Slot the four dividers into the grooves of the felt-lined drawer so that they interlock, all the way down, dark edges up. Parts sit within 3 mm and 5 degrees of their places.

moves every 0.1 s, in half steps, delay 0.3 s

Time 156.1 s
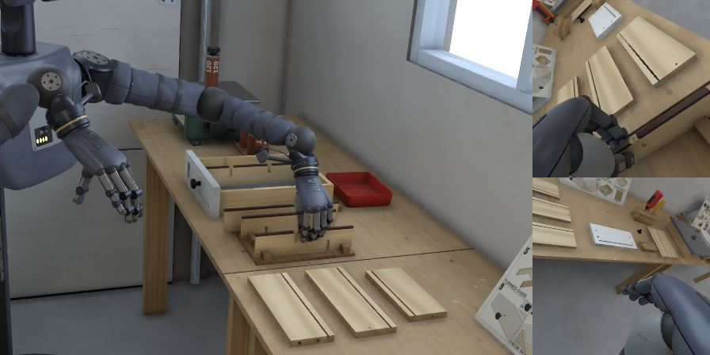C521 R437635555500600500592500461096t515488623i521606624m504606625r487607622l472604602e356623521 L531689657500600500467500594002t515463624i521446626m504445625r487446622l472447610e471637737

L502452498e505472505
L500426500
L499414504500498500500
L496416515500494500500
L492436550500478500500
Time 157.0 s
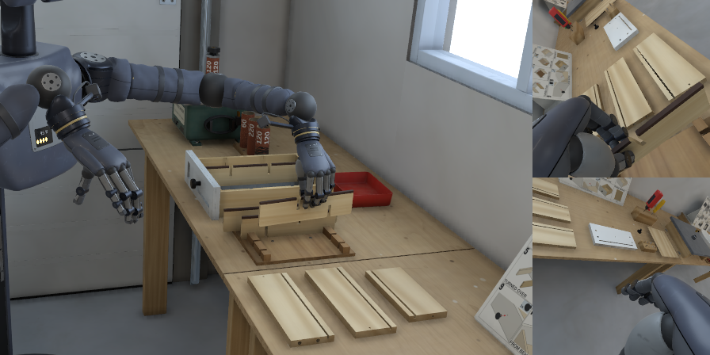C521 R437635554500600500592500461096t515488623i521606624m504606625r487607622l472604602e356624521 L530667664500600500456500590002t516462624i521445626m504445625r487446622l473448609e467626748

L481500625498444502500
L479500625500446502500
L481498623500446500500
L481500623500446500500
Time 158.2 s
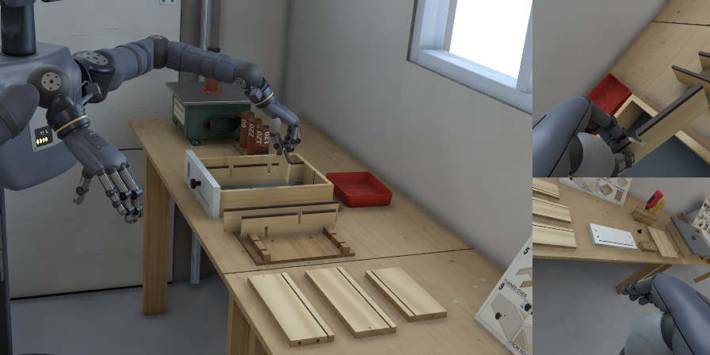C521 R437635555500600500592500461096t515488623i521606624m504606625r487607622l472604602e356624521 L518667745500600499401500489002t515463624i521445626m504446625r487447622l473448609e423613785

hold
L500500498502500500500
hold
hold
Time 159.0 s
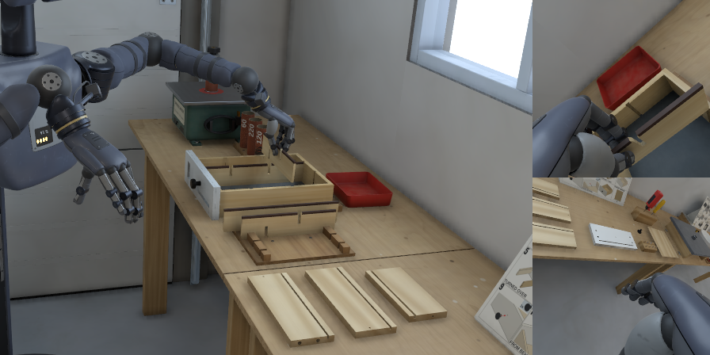C521 R437635555500600500592500461096t515488623i521606624m504606625r487607622l472604602e356624521 L517671754501600499403500476002t515463624i521445626m504446625r487447622l473448609e421613786

hold
L498504498
L498508498498498498500
L498512500
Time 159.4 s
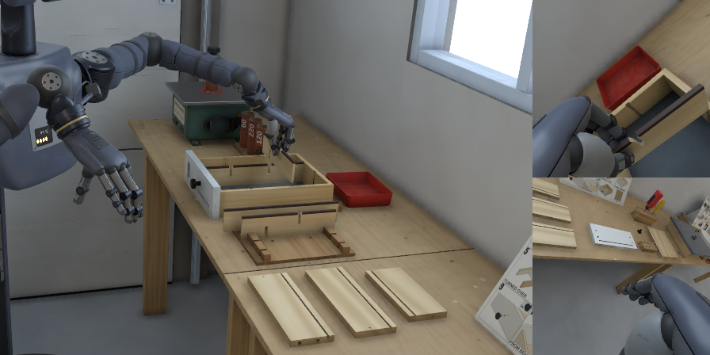C521 R437635555500600500592500461096t515488623i521606624m504606625r487607622l472604602e356624521 L517671753500600499403500476002t515462625i521445626m504445625r488447622l473448609e421613786

L500514500
L500514500
L500512500
L500508500
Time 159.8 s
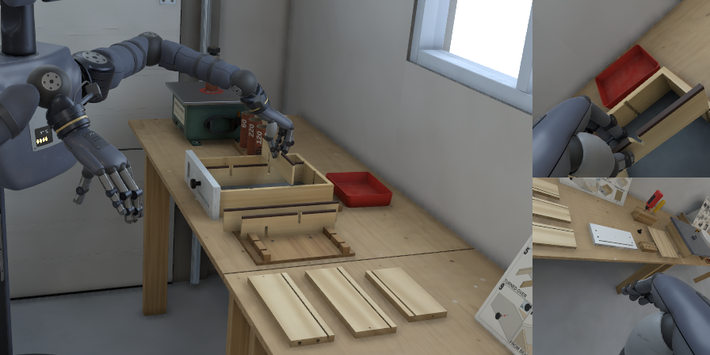C521 R437635555500600500592500461096t515488623i521606624m504606625r487607622l472604602e356624521 L516674753501600498403501475002t515462625i521445626m504445625r488447622l473448609e421613786

hold
hold
hold
L500502500500498500500t501482493i499511495m501504498l500501500
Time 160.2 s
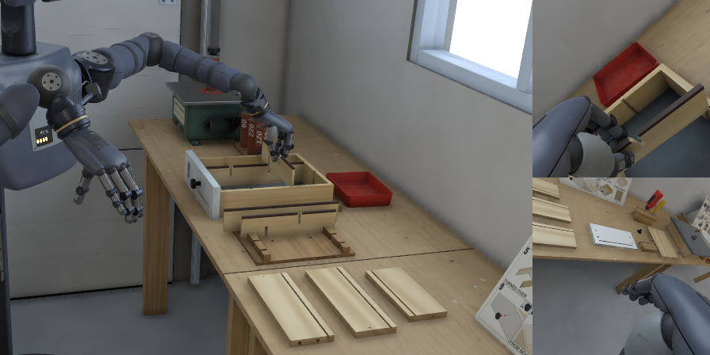C521 R437635555500600500592500461096t515488623i521606624m504606625r487607622l472604602e356624521 L516676753501600498403501475002t515462625i521445626m504445625r488447622l473448609e421613786

L498504500t503468484i499519491m501508496r500503499l500502499
L498510502498498498500t506458475i499525487m501511494r500505498
L498516502493498497500l501502499
L500526502t506459475i500525487m500511494
L500534502498500498500
L501540504498500500500
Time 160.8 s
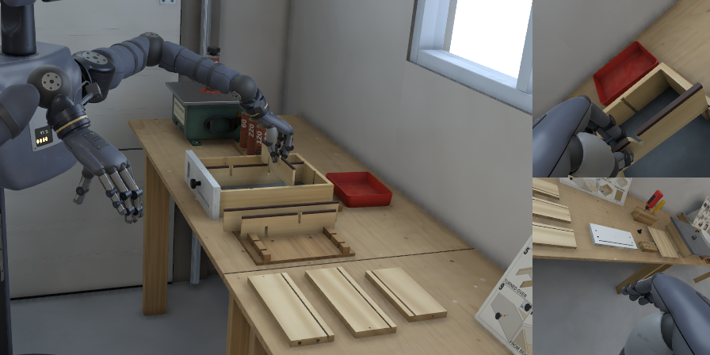C521 R437635554500600500592500461096t515488623i521606624m504606625r487607622l472604602e356623521 L516677753502600497404501474000t515460624i519446625m505446624r488447622l473449609e421613786

L498542502
L500542502
L500540502500498502500
L500534500502498502500
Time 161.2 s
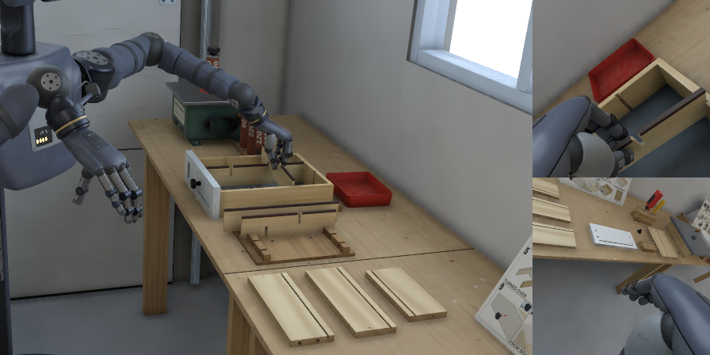C521 R437635554500600500592500461096t515488623i521606624m504606625r487607622l472604602e356623521 L516683753503600495403501474000t516460624i521446626m503447624r488447621l473449609e422614785

L500524500t503468484i498520491m502508496
L500514500502500502500t501488496i499507498m501503499r500501499l500501500
Lt500501500i500499500m499499500r500499500l500499500
Lt500502500i500498500m499498500r500498500l500498500
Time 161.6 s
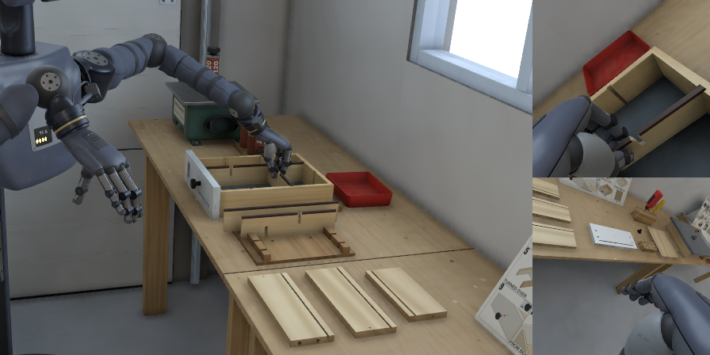C521 R437635554500600500592500461096t515488623i521606624m504606625r487607622l472604602e356624521 L516689753503600496404502474000t516460624i521446626m503446624r487447622l473448609e424614785

Lt500503500i500497500m499497500r500497500l500496500
Lt500503500i500496500m500496500r500496500l500495500
Lt500506500i500494499m500494500r500492500l500490500
Lm501495501
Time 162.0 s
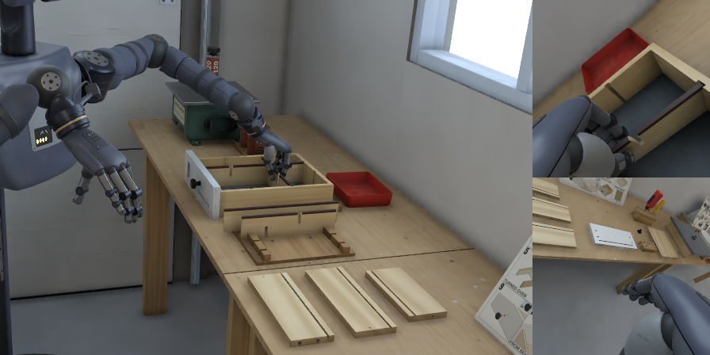C521 R437635555500600500592500461096t515488623i521606624m504606625r487607622l472604602e356624521 L516690753502600496403501474005t515463624i521443626m503444624r487445622l473447609e424615785

Ll500493500
L500494500
L500486500
L500466500
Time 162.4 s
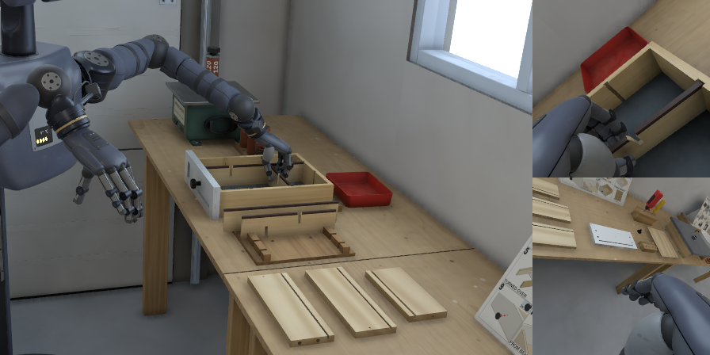C521 R437635555500600500592500461096t515488623i521606624m504606625r487607622l472604602e356624521 L516690753502600496403501474016t515469624i521437625m503438625r487438622l473437609e424615785

L500442500
L500434490500506500500
L502442473502516500500
L504460442502532500500
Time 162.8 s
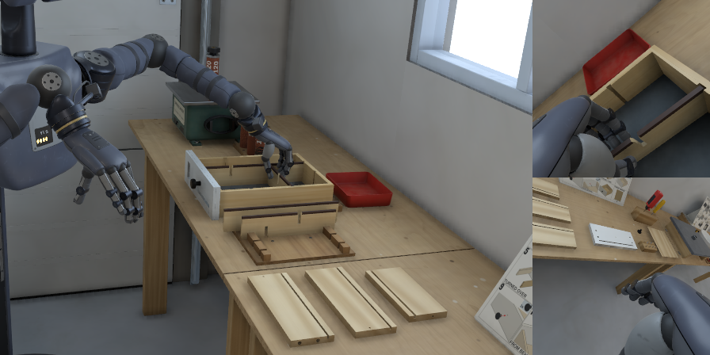C521 R437635555500600500592500461096t515488623i521606624m504606625r487607622l472604602e356624521 L516685753502600496404501474017t515469624i521437625m503438625r487437622l473434609e422613785

L506484408500552502500
L507498385500566502500
L507500377502570500500
L507500375502572500500
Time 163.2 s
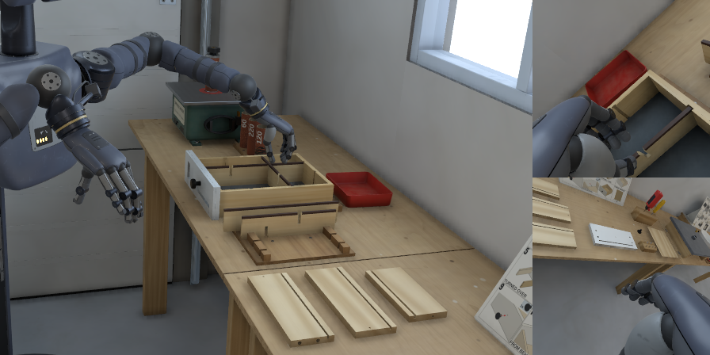C521 R437635555500600500592500461096t515488623i521606624m504606625r487607622l472604602e356624521 L517674744501600497400501492017t515469624i521437625m503438625r487437622l473434609e424614785

L507500375502572500500
L507500375500572500500
L507502375500572500500e578520448
L508512379502572498500e579524438
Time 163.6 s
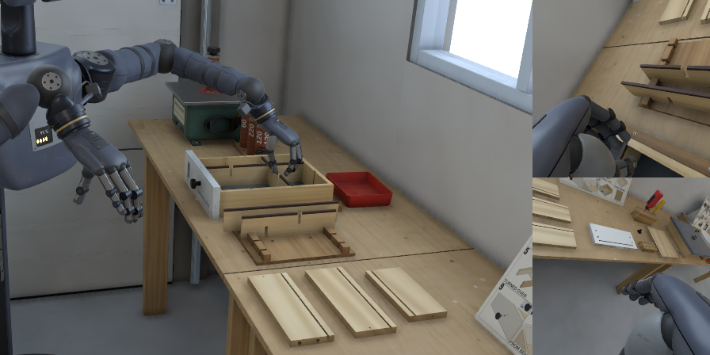C521 R437635555500600500592500461096t515488623i521606624m504606625r487607622l472604602e356624521 L518674717499600499410500544017t515469624i521437625m503438625r487437622l473434609e437619779

L508526383501568496500e575532430
L502534406500554498500e560528437
L502524443500534498500
L502512475500516498500
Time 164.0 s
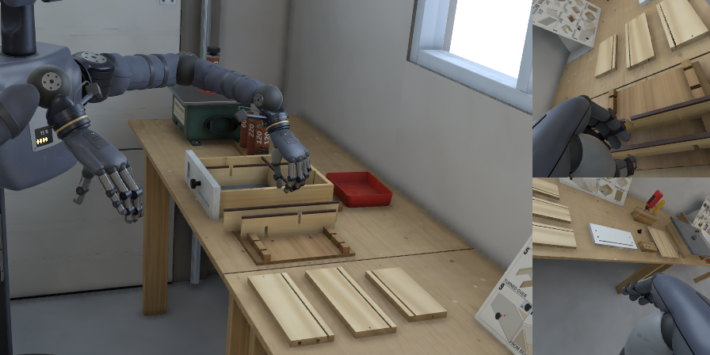C521 R437635555500600500592500461096t515488623i521606624m504606625r487607622l472604602e356624521 L520676690499600500446500584017t515469624i521437625m503438625r487437622l473434609e454625765

L499506494500506500500
hold
hold
hold
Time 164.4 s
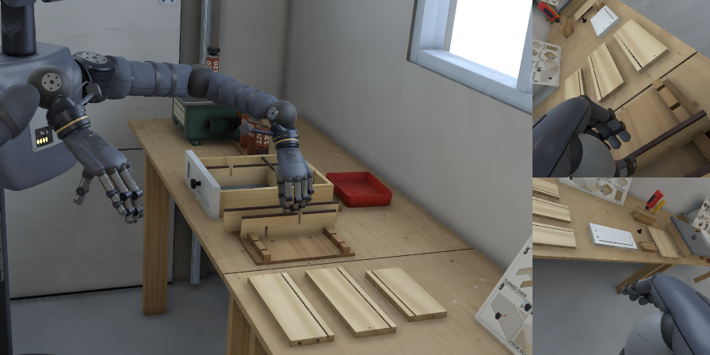C521 R437635554500600500592500461096t515488623i521606624m504606625r487607622l472604602e356624521 L520681679500600500466500594017t515469624i521437625m503438625r487437622l473434609e459628759

hold
hold
L500498502
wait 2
L500500500
hold
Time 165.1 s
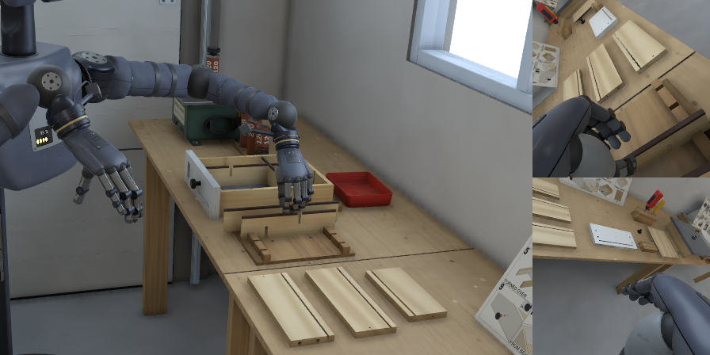C521 R437635555500600500592500461096t515488623i521606624m504606625r487607622l472604602e356624521 L520681679500600500467500594017t515469624i521437625m503438625r487437622l473434609e459628759

L500502500t500496500i500503500m501505500r500504500l500504500
L500510500t500495500i500504500r500505500l500505500
L498522500t500495500i500504500m500506500r500505500l500505500
L498530500t499496500i500504500m500505500r500505500l500505500
L500532500t499496500i500504500m500505500r500505500l500505500
L500530500t499500500i500504500r500506500l500505500
L500524500t500501500i500504500m500500499l500505500
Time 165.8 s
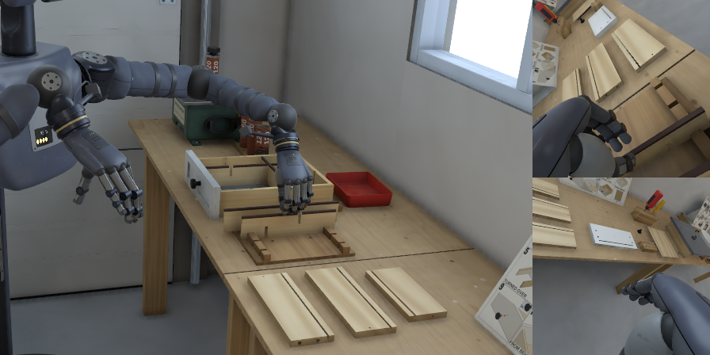C521 R437635555500600500592500461096t515488623i521606624m504606625r487607622l472604602e356624521 L520684679500600500467500594007t516464624i521441625m504444626r487442622l473440609e459629759

Li500504500r500500499
L500504502t501497499m500501499r500502499
Lt501493498i500501499m500503500l500503500
Lt501490497i499502498m500503499r501501500l500502500
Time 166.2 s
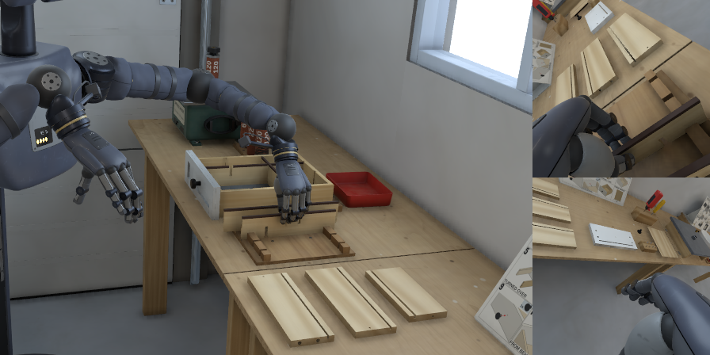C521 R437635555500600500592500461096t515488623i521606624m504606625r487607622l472604602e356624521 L520689679500600500467500594005t514466625i521446625m504446625r487447622l473446609e460631758

Lr501502499
Lm500502499
hold
L500492498i500502500r500501499
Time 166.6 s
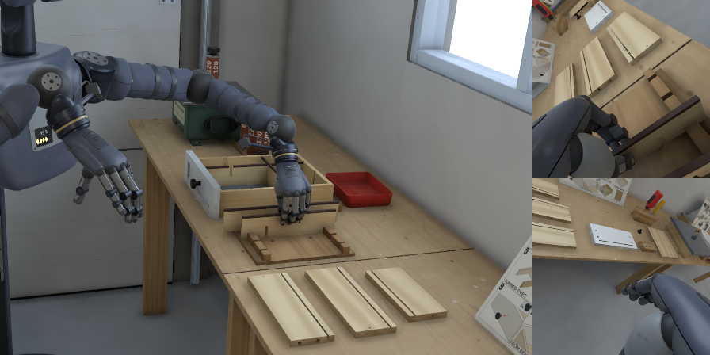C521 R437635555500600500592500461096t515488623i521606624m504606625r487607622l472604602e356624521 L520690679500600500467500594003t515464624i521447624m504447625r488447622l472449610e459631758

L500480498
L500456500
L500432500
L498418502500500500500
L493420509500506500500t500493498i500504498m500503499r500499500
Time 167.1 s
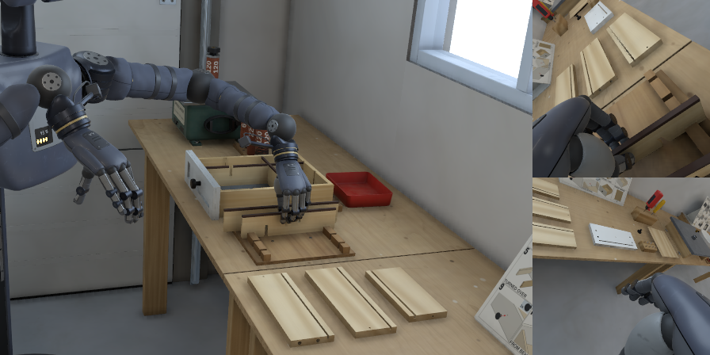C521 R437635555500600500592500461096t515488623i521606624m504606625r487607622l472604602e356624521 L520687679500600500467500594003t515464624i521447625m504447625r487447621l473448610e459629759

L483434533500524500500
L472454562500544500500
L460476588500560500500e473486531
L453492602500570502500e473488529
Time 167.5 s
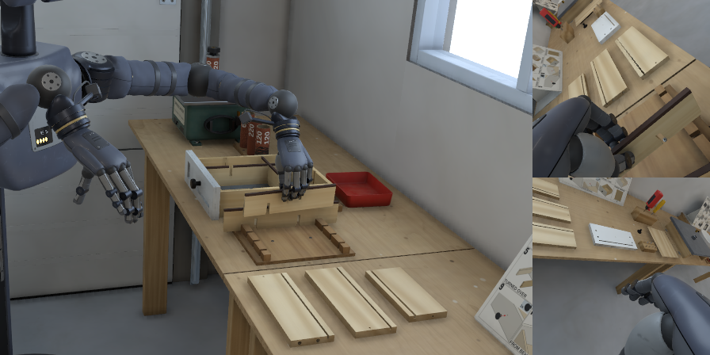C521 R437635554500600500592500461096t515488623i521606624m504606625r487607622l472604602e356624521 L519670681500600500471500596002t515463624i521446625m504447625r488447621l473449609e458625761

L449498606500576502500e476490524
L447502606500576502500
L448502608500576502500t499494498
L448502608500576502500
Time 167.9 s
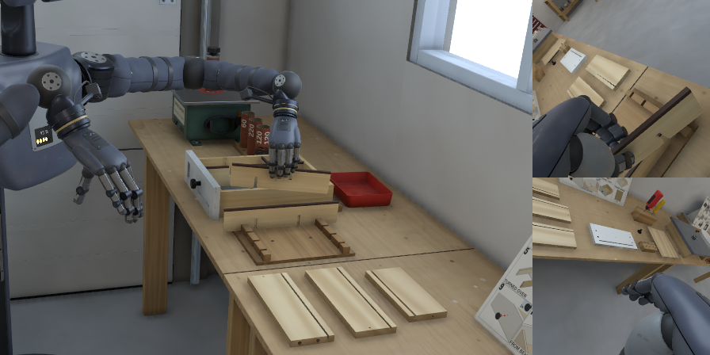C521 R437635555500600500592500461096t515488623i521606624m504606625r487607622l472604602e356624521 L511665697500600500510500600002t515463624i521446625m504447625r488447621l473449609e454623766

L448500608500576502500
L451502602502574502500
L463504577502556502500
L474506551502536502500i500503499m501504498
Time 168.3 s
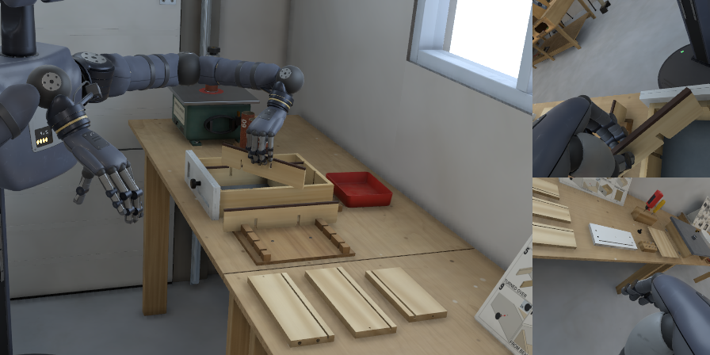C521 R437635555500600500592500461096t515488623i521606624m504606625r487607622l472604602e357624521 L499665724500600500567500574002t515464624i521446625m504447625r488447621l473449609e447621772

L482508538502528502500e492488510
L484508535502526500500e492478510
L484506535502524500500
L483512531500522502500
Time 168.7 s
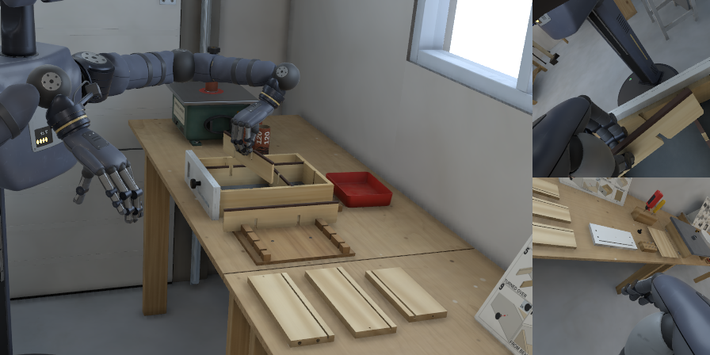C521 R437635555500600500592500461096t515488623i521606624m504606625r487607622l472604602e357624521 L491666739500600501590500544002t515464624i521446625m504447625r488447621l473449609e444620774

Re500500498 L486520525500518502500e491486506
L492514514500510500500
hold
hold
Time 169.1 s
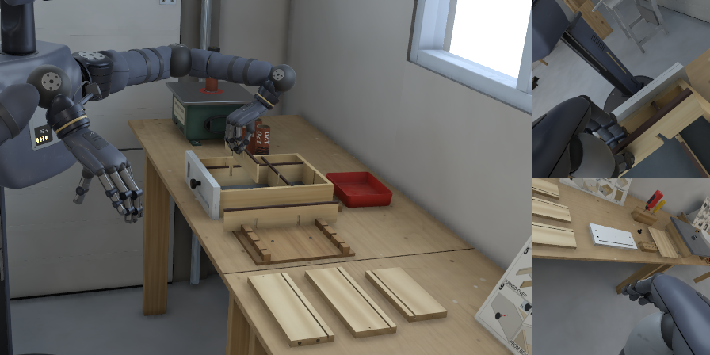C521 R437635555500600500592500461096t515488623i521606624m504606625r487607622l472604602e356623521 L488668746499600501596500527002t515464624i521446625m504447625r488447621l473449609e441616776

L500500500
hold
L500504502498500500500
L501508504496500501500
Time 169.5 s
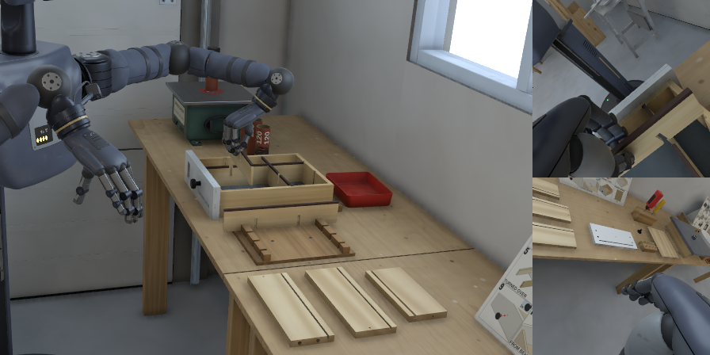C521 R437635555500600500592500461096t515488623i521606624m504606625r487607622l472604602e356623521 L487670747500600501597500525002t515464624i521446625m504447625r488447621l473449609e441616776

L499510504492498503500
L499510506489498506500
L501506504490498504500
L500502502
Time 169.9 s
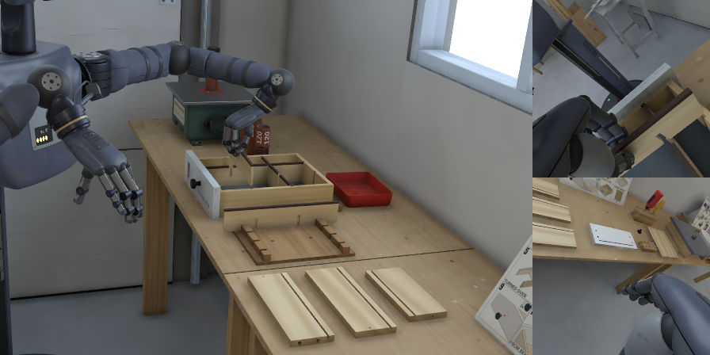C521 R437635555500600500592500461096t515488623i521606624m504606625r487607622l472604602e356623521 L487671748499600499597501525002t515464624i521446625m504447625r488447621l473449609e441616776

hold
hold
L500502498500500502500
L500506498
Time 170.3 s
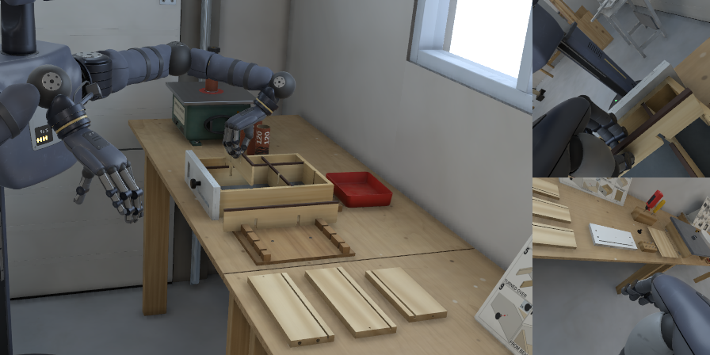C521 R437635555500600500592500461096t515488623i521606624m504606625r487607622l472604602e356623521 L487672748497600494597505526002t515464624i521446625m504447625r488447621l473449609e441617776

L500510500
L500510500
L500512500
L500512500
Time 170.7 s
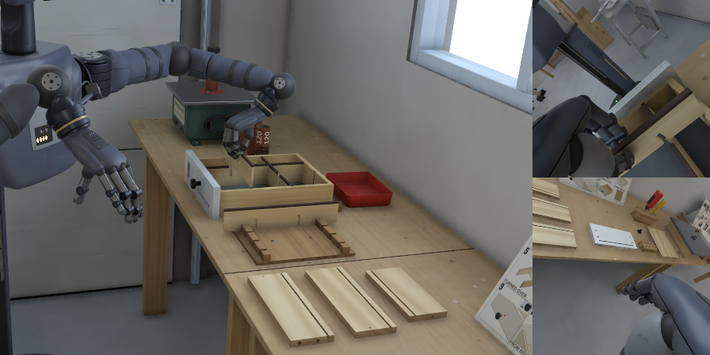C521 R437635555500600500592500461096t515488623i521606624m504606625r487607622l472604602e356623521 L487673748496600494596506526002t515464624i521446625m504447625r488447621l473449609e441617776

hold
hold
hold
L498502498t500483494i499508497m500507496r500501500l500501500
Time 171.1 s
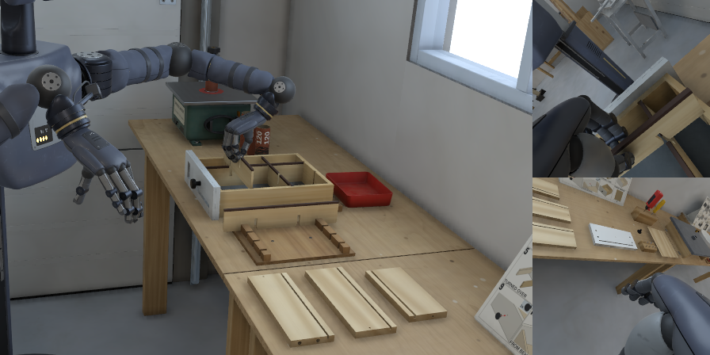C521 R437635555500600500592500461096t515488623i521606624m504606625r487607622l472604602e356623521 L487676748496600494596506526002t515464624i521446625m504447625r488447621l473449609e442617776

L498506498t503469486i499515493m500511493r500503499l500502499
L500512500498498498500t505459477i498521490m501514492r501504498
L500516502496498499500i498521489r501505498
L498524502496500499500m503514492
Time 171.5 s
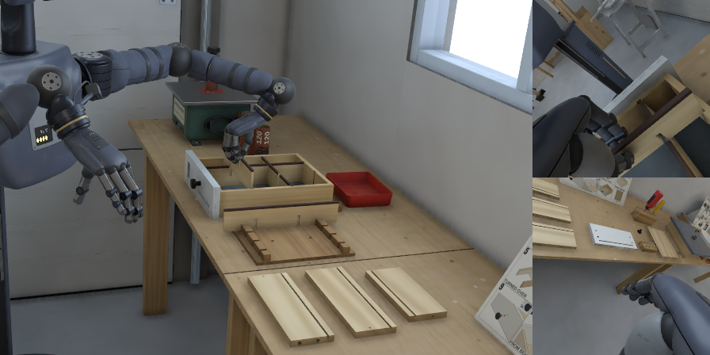C521 R437635555500600500592500461096t515488623i521606624m504606625r487607622l472604602e356623521 L487676748496600494596506526000t515462624i521446625m503447625r487447621l473450609e442617776

L498534502
L500538502i498521489m503515491
L498540502
L498540502
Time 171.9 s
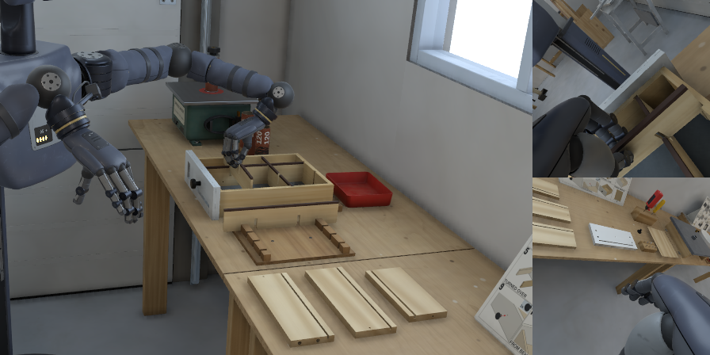C521 R437635554500600500592500461096t515488623i521606624m504606625r487607622l472604602e356623521 L487681748497600491596505526000t515461624i521447625m504447625r488448621l472451608e442618776

L498536500
L500528500
L500518500502500502500t503469485i499516493m503511494r500503499
Lt501489496i500506498m501504498r500501500
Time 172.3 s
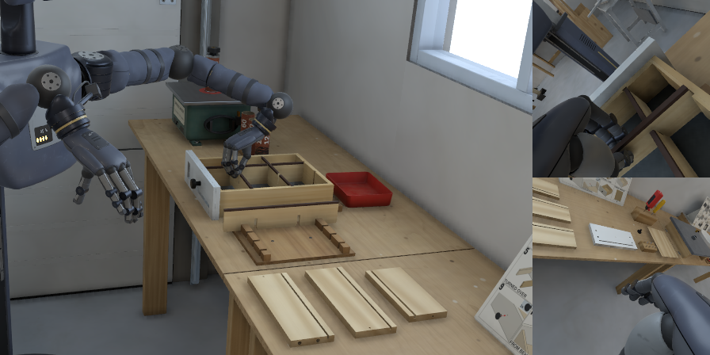C521 R437635554500600500592500461096t515488623i521606624m504606625r487607622l472604602e356623521 L487688748497600491596505526000t515462624i521447624m502448625r488448621l472451608e443619775

Lt500501500i499499500m499499500r500499500l499499500
Lt499502500i498498500m498498500r500498500l498498500
Lt499502500i500497500m499497500r500496500l499497500
Lt500503500i500496500m499496500r500495500l499496500
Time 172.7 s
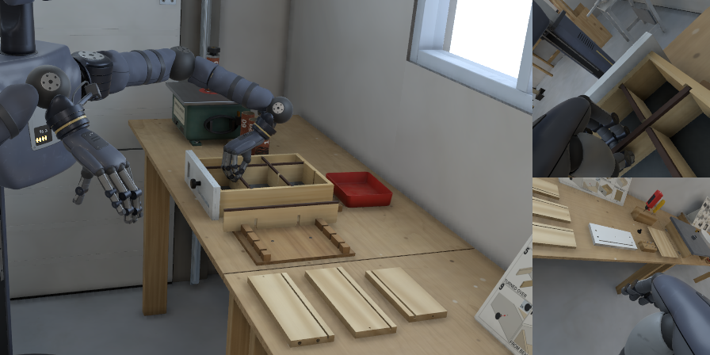C521 R437635554500600500592500461096t515488623i521606624m504606625r487607622l472604602e356623521 L487690748496600492596505526002t515463624i522446625m503447625r488448621l473451608e444620775

L500498498t500506500i499492500m500492500r500492500l500486501
Lt500504500i499495500l500490501
Lm502496500r500495501l499492500
Ll500496500
